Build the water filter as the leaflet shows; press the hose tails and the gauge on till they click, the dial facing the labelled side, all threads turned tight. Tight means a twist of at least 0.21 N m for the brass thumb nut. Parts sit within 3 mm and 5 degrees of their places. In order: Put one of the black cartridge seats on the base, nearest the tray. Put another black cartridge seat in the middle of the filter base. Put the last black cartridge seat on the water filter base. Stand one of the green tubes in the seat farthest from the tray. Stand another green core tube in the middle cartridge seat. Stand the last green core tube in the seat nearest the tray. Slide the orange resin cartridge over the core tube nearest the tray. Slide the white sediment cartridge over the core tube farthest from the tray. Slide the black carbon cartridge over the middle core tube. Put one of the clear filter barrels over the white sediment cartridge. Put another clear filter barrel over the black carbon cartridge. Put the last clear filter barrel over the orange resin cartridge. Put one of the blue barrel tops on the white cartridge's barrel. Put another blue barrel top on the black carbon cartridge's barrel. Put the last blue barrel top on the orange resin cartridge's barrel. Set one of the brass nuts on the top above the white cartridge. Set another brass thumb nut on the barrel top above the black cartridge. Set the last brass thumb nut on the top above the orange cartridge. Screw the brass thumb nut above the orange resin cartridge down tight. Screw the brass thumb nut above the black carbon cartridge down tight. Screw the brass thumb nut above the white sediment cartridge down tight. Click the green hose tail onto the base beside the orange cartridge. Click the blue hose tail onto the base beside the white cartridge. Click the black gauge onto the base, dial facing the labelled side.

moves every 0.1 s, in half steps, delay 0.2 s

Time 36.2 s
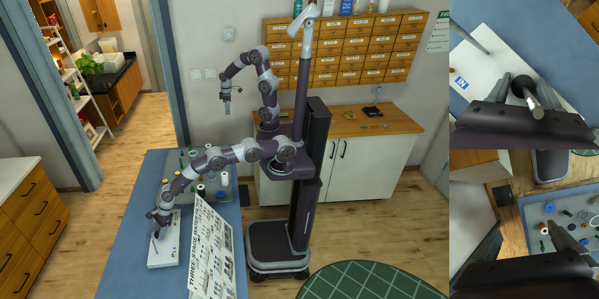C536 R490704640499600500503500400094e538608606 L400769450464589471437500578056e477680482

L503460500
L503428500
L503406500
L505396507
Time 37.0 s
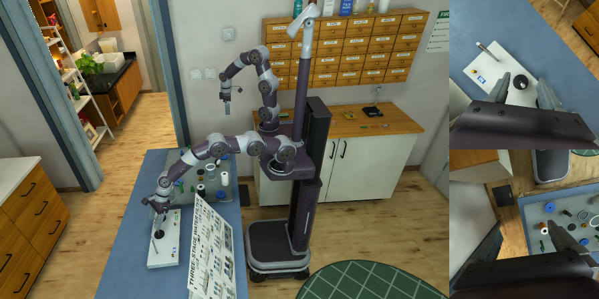C536 R490704639500600500503500400094e538608606 L401741454464588470437500578056e482656485

L532474586498496501500
L536492595497496502500
L538504598497496502500
L537508599497496502500
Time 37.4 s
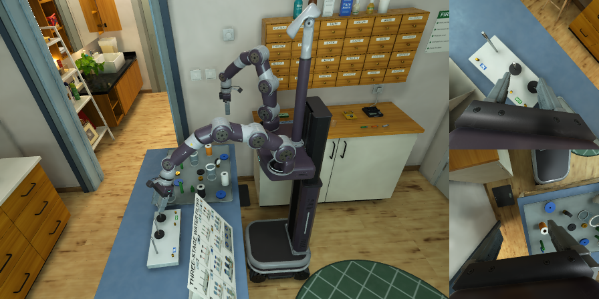C536 R490704640500600500503500400094e538608606 L407734471463587468435500576056e487645495

L537510599
L538510598500498503500
L539512600498500504500
L538512598497500502500
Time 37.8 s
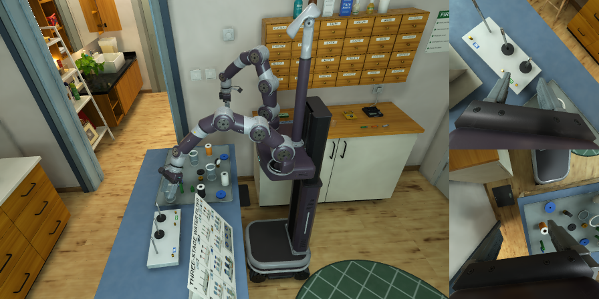C536 R490704640500600500503500400094e538608606 L414736490462586465434501575056e490641508

L537510599497500502500
L537510599500502503500
L537510599500502503500
L537510596498502504500
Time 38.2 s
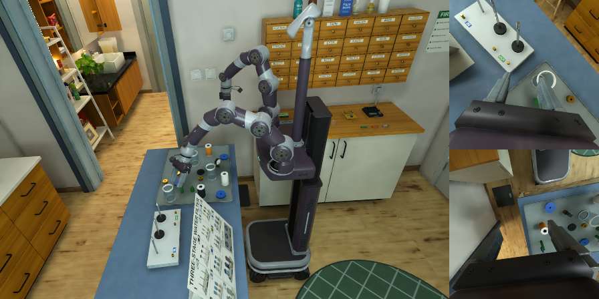C536 R490704640500600500503500400094e538608606 L421738512459583463434501575056e494641521

L537510596
L538512598498502501500
L537510599497502502500
L535510598498502504500
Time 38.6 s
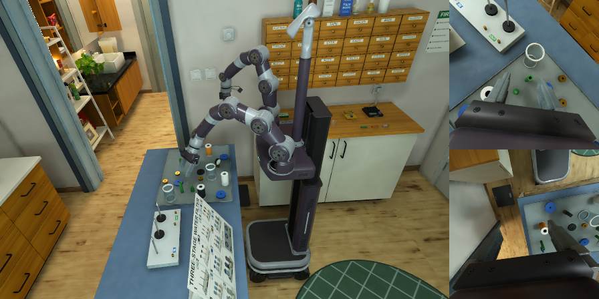C536 R490704640500600500503500400094e538608606 L429741533457582462435500576056e498644534

L537510596498504504500
L536510592
L533510587500502503500
L527516572500502503500
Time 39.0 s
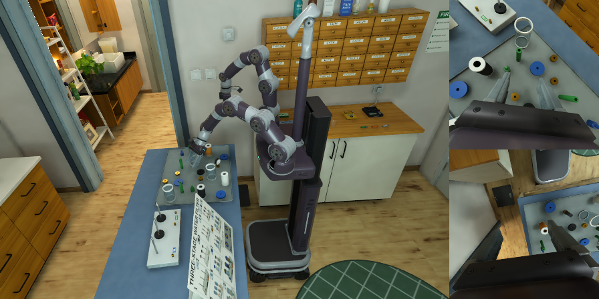C536 R490704640500600500503500400094e538608606 L437743555454580461436501577056e503650547

L520528552
L513534532501502502500
L507534513
L504524502
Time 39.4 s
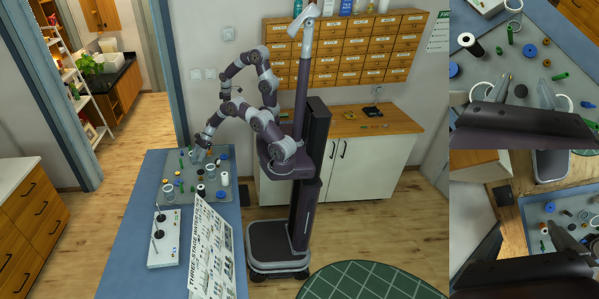C536 R490704640499600500503500400094e538608606 L441748569453579460437501577056e505657555

L502510499500500500500
hold
hold
hold
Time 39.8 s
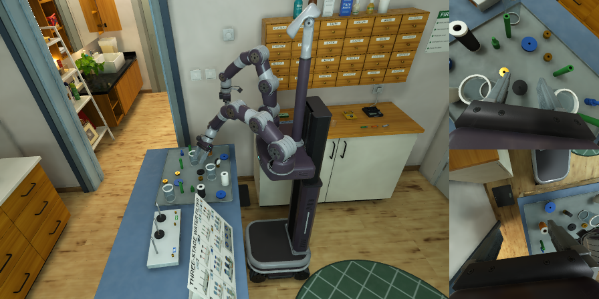C536 R490704640499600500503500400094e538608606 L442753570452578460437501578056e504660556

L503498498
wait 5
L502498496
L501498494
hold
hold
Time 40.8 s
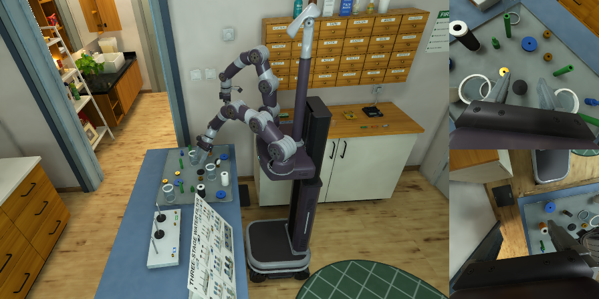C536 R490704640499600500503500400094e538608606 L442753570452578460437501578056e504660555

hold
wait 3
L503518498
L505540497
L503552498
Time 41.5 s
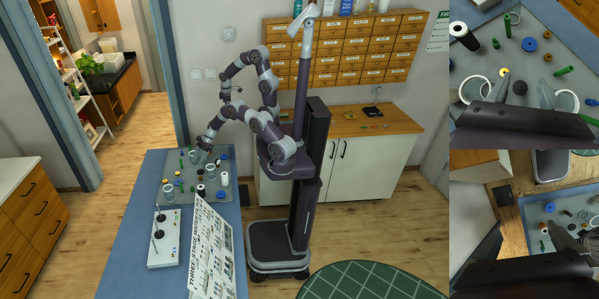C536 R490704640499600500503500400094e538608606 L442755570452578460437501577056e504661556

L502554499
L502556499
L502554499
L503546498
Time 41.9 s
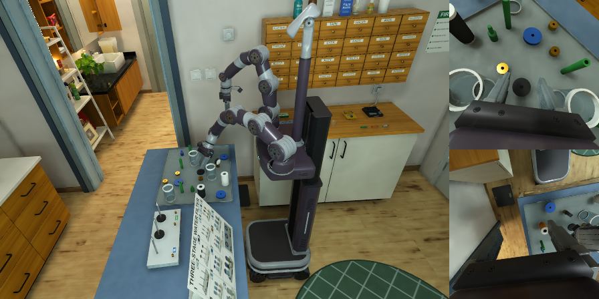C536 R490704640499600500503500400094e538608606 L442766570452578460437501577056e503671557

L502536499
L502520499
hold
hold
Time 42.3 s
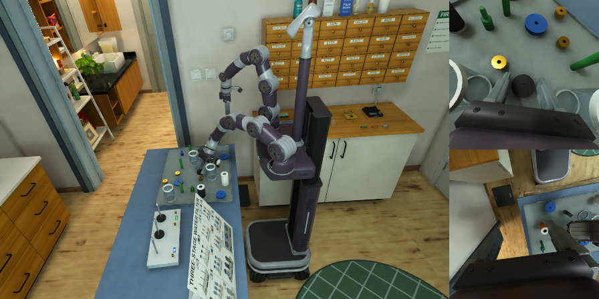C536 R490704640499600500503500400094e538608606 L442775570452578460437501577056e502678558

L502498499500500500496
L502498499
hold
L503498498501500502496
